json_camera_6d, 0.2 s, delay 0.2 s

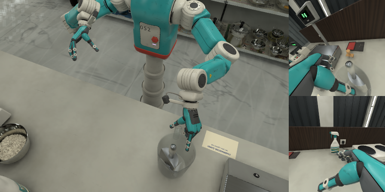R -191 -139 693, 41 91 11, -83 42 -38, 63, tips 10 -8 81, 14 69 82, 3 70 83, -8 70 80, -19 69 68. L 97 114 586, -39 70 60, -47 -71 52, 47, tips 10 8 81, 10 -70 82, 4 -29 47, -6 -27 41, -14 -26 38. Camera 775, 0 -59 -80
{"right": {"position": [-0.191, -0.139, 0.693], "rotation": [0.385, -0.065, -0.921, -0.827, 0.418, -0.375], "gripper": 0.063, "thumb": [0.010, -0.008, 0.081], "index": [0.014, 0.069, 0.082], "middle": [0.003, 0.070, 0.083], "ring": [-0.008, 0.070, 0.080], "little": [-0.019, 0.069, 0.068]}, "left": {"position": [0.097, 0.114, 0.586], "rotation": [-0.790, 0.085, -0.607, -0.475, -0.712, 0.518], "gripper": 0.047, "thumb": [0.010, 0.008, 0.081], "index": [0.010, -0.070, 0.082], "middle": [0.004, -0.029, 0.047], "ring": [-0.006, -0.027, 0.041], "little": [-0.014, -0.026, 0.038]}}

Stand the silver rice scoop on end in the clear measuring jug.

{"right": {"position": [-0.191, -0.140, 0.693], "rotation": [0.385, -0.065, -0.921, -0.828, 0.417, -0.376], "gripper": 0.063, "thumb": [0.010, -0.008, 0.081], "index": [0.014, 0.069, 0.082], "middle": [0.003, 0.070, 0.083], "ring": [-0.008, 0.070, 0.080], "little": [-0.019, 0.069, 0.068]}, "left": {"position": [0.119, 0.048, 0.535], "rotation": [-0.790, 0.084, -0.607, -0.474, -0.712, 0.518], "gripper": 0.047, "thumb": [0.010, 0.007, 0.081], "index": [0.010, -0.070, 0.082], "middle": [0.004, -0.029, 0.048], "ring": [-0.006, -0.027, 0.042], "little": [-0.014, -0.026, 0.039]}}
